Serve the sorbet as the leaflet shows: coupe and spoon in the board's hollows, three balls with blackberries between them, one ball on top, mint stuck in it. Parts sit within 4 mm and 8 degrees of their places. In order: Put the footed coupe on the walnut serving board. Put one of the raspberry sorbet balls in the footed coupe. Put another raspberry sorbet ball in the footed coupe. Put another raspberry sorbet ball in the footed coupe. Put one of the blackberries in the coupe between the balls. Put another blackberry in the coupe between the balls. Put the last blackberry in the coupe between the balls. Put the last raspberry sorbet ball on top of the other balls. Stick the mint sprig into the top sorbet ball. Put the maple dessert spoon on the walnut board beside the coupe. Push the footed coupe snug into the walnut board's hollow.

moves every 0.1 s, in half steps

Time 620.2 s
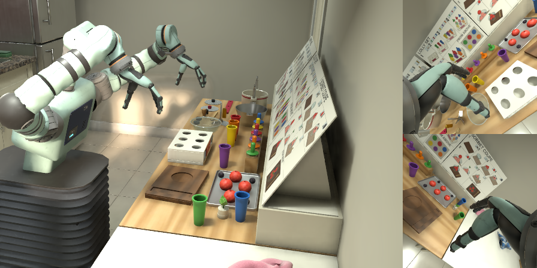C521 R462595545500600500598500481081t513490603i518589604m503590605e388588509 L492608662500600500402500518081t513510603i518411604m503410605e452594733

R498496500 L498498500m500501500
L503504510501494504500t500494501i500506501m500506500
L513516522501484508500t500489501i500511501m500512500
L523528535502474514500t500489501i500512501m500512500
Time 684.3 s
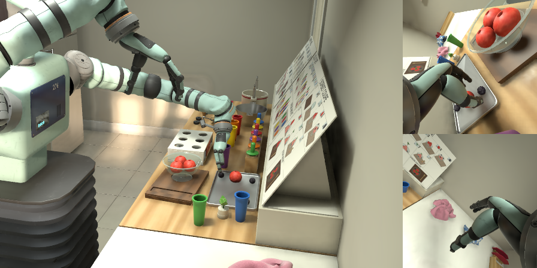C521 R480557455500600500598500482081t513490603i518589604m503590605e400547423 L522662594514599498513500599026t513488604i512434605m505464563e456607647

L496518501t500497500i500504500m500499500
L496518501t500496500i500505500
L498516500t500496500i500505500
L498512500t500496500i500503500
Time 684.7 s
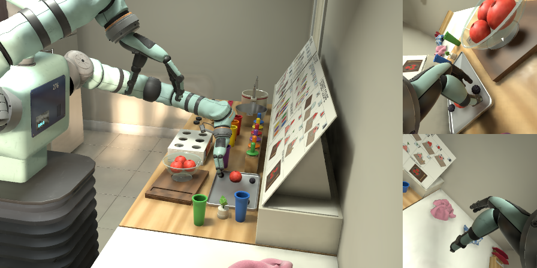C521 R480557455500600500598500482081t513490603i518589604m503590605e400547423 L522666594514599498513500599021t513484604i513439605m505463562e456610646

Lt500498500i500503500
L498500500t500494499i501507499m500500499
Lt499500500i500501500m500501500
Lt500499500i500499500
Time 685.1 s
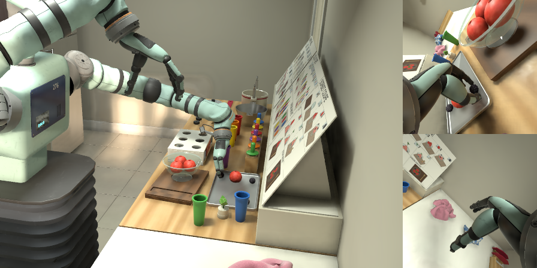C521 R480557455500600500598500482081t513490603i518589604m503590605e400547423 L522667594514599498513500599014t513480604i513444605m505463562e456610645

Lm500500501
Lt500498500i499502500
Lt500496500i500505500
Lt500495500i500505500
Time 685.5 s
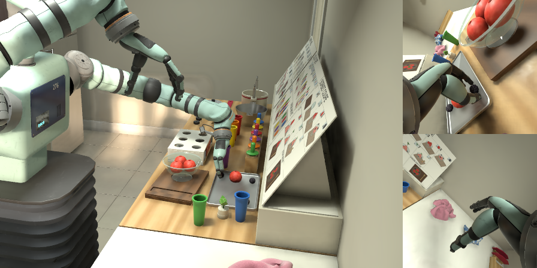C521 R480557455500600500598500482081t513490603i518589604m503590605e400547423 L522667594514599498513500599014t513479604i513443605m505463563e456610645

Lt500496500i500505500
Lt500496500i500505500
Lt500501500i500501500
Lt500497499i501504498m500500499
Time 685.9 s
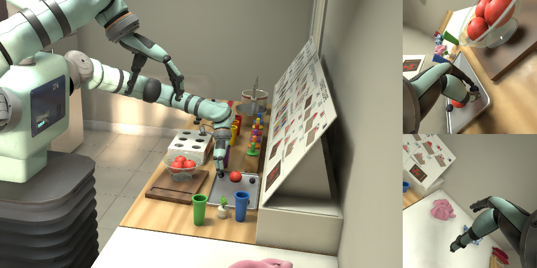C521 R480557455500600500598500482081t513490603i518589604m503590605e400547423 L522667594514599498513500599010t513477605i513447606m505463563e456610645

Lt500494499i501506498m500500497
L498492500t501492498i501506498
L498474498m500500497
L496450499i500504499m500500497
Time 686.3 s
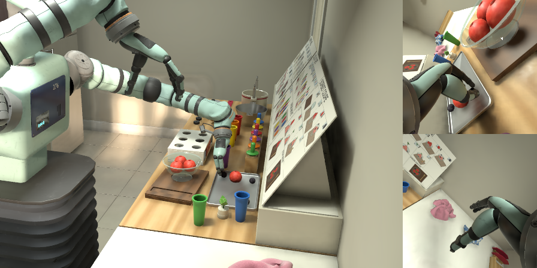C521 R480557455500600500598500482081t513490603i518589604m503590605e401547423 L522665594514599498513500599001t513471603i514452604m505463560e456609646

L490430499t500498500i500503500
L482420498t499504502i499496502m500500503
L484446498t499501502i500499502
L492480499t499499501i500501501m500500504
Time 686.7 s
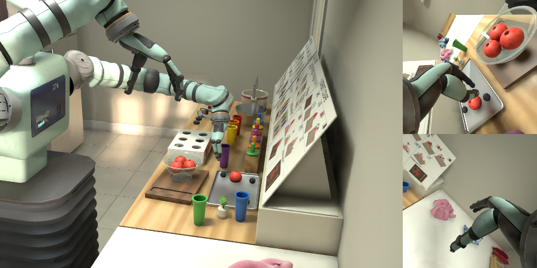C521 R480557455500600500598500482081t513490603i518589604m503590605e400547423 L519652594515599499513500599002t513472604i513451605m505463561e455603651

Lt500496500i501504500
L498498500500500500500t500495500i500505500
Lt500495500i500504500
L498496500t500496500
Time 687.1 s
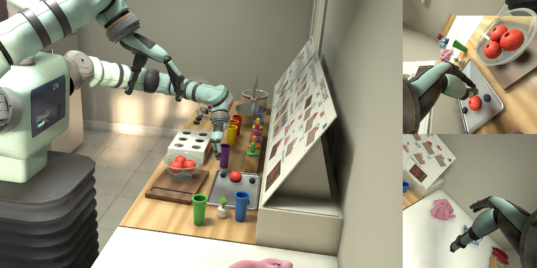C521 R480557455500600500598500482081t513490603i518589604m503590605e401547423 L519652593514599498513500599000t513467604i514455606m505463562e455603651

Lt500501500i500499500
L506500501501494506500t500508500i499491500
L516506500502488514500t500513500i499485501
L522514499500484516500t500512500i499483500
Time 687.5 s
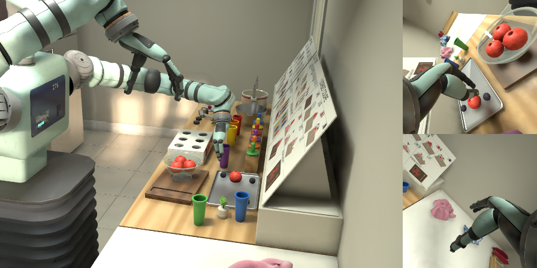C521 R480557455500600500598500481081t513490603i518589604m503590605e400547423 L521652594509600500509500600003t513472605i513450606m505463562e457603648

L522518501500484516500i499491499
L514524502502490512500i500497499
L506528499501496506500
L498518500500498500500
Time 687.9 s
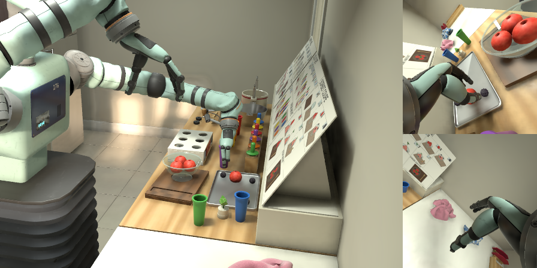C521 R480557455500600500598500482081t513490603i518589604m503590605e400547423 L525658594499600500501500600016t513480605i513441605m505463562e460605642

L496504501
hold
hold
L498512500
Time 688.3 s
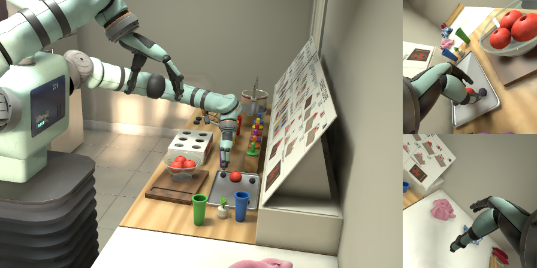C521 R480557455500600500598500482081t513490603i518589604m503590605e400547423 L525659594500600500500500600016t513480605i513441605m505463562e460606642

L498526500
L498528500
L498526500
L498520500
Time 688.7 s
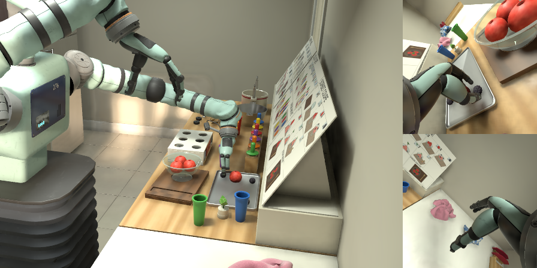C521 R480557455500600500598500482081t513490603i518589604m503590605e400547423 L525666594500600500500500600016t513480605i513441605m505463562e460609641

L498514498
hold
hold
hold
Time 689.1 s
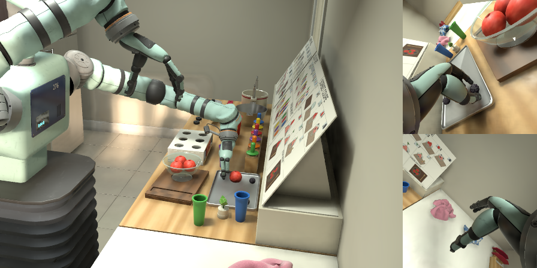C521 R480557455500600500598500482081t513490603i518589604m503590605e400547423 L525668594500600500500500600016t513480605i513441605m505463562e460610640

Lt500493500i500505500
hold
Li500505500
Lt500495500i500506500
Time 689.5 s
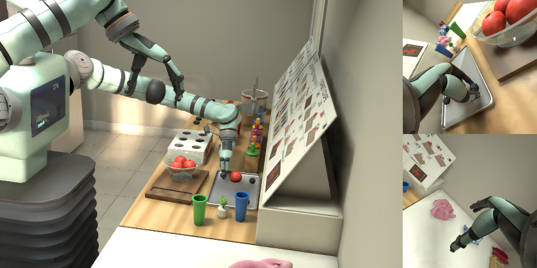C521 R480557455500600500598500482081t513490603i518589604m503590605e400547423 L525668594500600500500500600009t513475605i513445606m505463562e460610640

Lt500497499i500505499m500500499
Lt500496498m500500497
hold
L496494501m500500497
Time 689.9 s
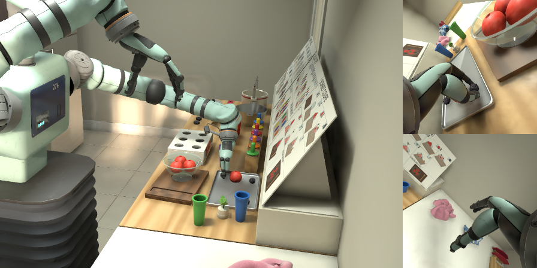C521 R480557455500600500598500482081t513490603i518589604m503590605e400547423 L525668594500600500500500600008t512475604i513446606m505463560e460610640

L496490501m500500498
L498488500
L498490500
hold
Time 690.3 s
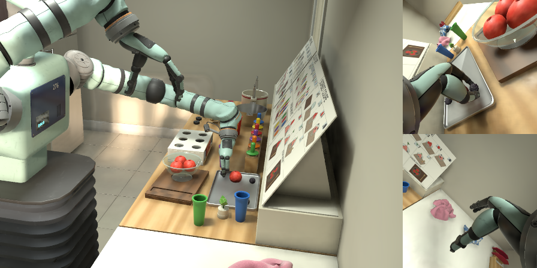C521 R480557455500600500598500482081t513490603i518589604m503590605e400547423 L525666594500600500500500600008t512475604i513446606m506463558e460609640

L498496500
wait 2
L496472501
L494446499
L475430497500504500500
